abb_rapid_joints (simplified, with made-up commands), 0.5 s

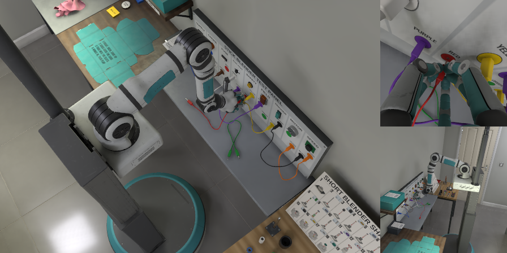R joints 3 71 109 5 -48 108, 633 -45 146, 74 -11 -66, -34 -91 -23, 13, tips 0 -14 145, 12 -4 145, 8 10 145, -6 16 146, -15 -9 147. Torso joints 956. Base. Camera -69 -649 1692, 25 38 -89, 75 -66 -7
MoveAbsJ [2.8,71.4,108.5,5.4,-48.4,108.1], v10, fine, tool0;
g_MoveTo 13.3;
Set_thumb [0.0,-14.1,145.2];
Set_index [11.9,-4.1,144.6];
Set_middle [7.6,10.4,144.9];
Set_ring [-6.5,15.6,146.5];
Set_little [-14.5,-8.8,146.7];
Set_torso [956.2];
Set_base [0.0,0.0,0.0];

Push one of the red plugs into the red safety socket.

MoveAbsJ [2.8,71.5,107.9,5.4,-47.8,108.0], v10, fine, tool0;
g_MoveTo 18.4;
Set_thumb [0.0,-16.7,146.0];
Set_index [15.5,-4.6,146.2];
Set_middle [11.6,15.7,148.3];
Set_ring [-11.9,11.7,146.8];
Set_little [-15.8,-1.9,146.4];
Set_base [0.3,0.0,0.0];
